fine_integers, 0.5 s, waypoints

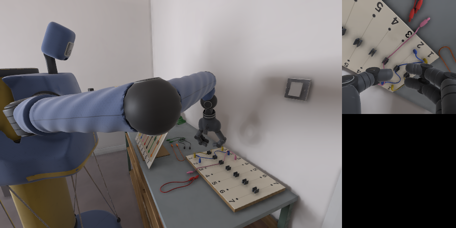R 831 -142 149, 17 20 -97, -78 62 -1, 22, tips 0 -23 159, 15 22 160, -15 22 160. Base. Camera 519 -889 566, 13 95 -29, 99 -14 -1
83134,-14233,14930,-12614,26110,1556,2213,0,-2302,15863,1517,2158,16024,-1517,2163,16027,0,0,0

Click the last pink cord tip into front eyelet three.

73153,-16052,10481,-10350,29445,76,2213,0,-2355,15850,1517,2169,16016,-1517,2213,16001,-6,-3,1
